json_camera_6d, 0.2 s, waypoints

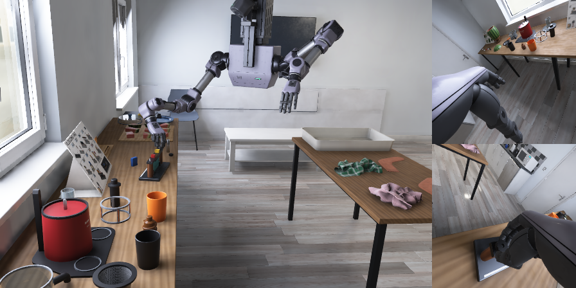R -322 10 2153, -4 96 29, 68 24 -69, 21, tips 15 29 124, 22 66 125, 5 63 125, -11 40 65, -27 38 59. L 340 -173 1834, -3 96 28, 41 -24 88, 96, tips 15 12 123, 26 -105 124, 5 -106 125, -16 -106 122, -40 -102 103. Base. Camera 743, 3 -96 -28
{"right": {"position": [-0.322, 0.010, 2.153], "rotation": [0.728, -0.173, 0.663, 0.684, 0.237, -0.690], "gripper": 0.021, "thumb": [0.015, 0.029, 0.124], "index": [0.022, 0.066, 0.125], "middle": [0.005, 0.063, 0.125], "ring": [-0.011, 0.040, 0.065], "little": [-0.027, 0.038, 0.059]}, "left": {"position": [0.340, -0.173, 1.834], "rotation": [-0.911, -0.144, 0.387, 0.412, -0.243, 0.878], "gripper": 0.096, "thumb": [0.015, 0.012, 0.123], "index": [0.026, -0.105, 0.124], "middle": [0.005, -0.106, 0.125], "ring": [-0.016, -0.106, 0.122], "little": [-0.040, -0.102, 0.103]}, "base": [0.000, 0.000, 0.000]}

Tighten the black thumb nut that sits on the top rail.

{"right": {"position": [-0.321, 0.010, 2.154], "rotation": [0.976, -0.031, 0.216, 0.215, 0.284, -0.934], "gripper": 0.004, "thumb": [0.016, 0.039, 0.121], "index": [0.021, 0.059, 0.124], "middle": [0.005, 0.058, 0.124], "ring": [-0.011, 0.040, 0.063], "little": [-0.027, 0.038, 0.056]}, "left": {"position": [0.340, -0.173, 1.834], "rotation": [-0.911, -0.143, 0.387, 0.412, -0.243, 0.879], "gripper": 0.096, "thumb": [0.015, 0.012, 0.123], "index": [0.026, -0.105, 0.124], "middle": [0.005, -0.106, 0.125], "ring": [-0.016, -0.106, 0.122], "little": [-0.040, -0.102, 0.103]}, "base": [0.000, 0.000, 0.000]}
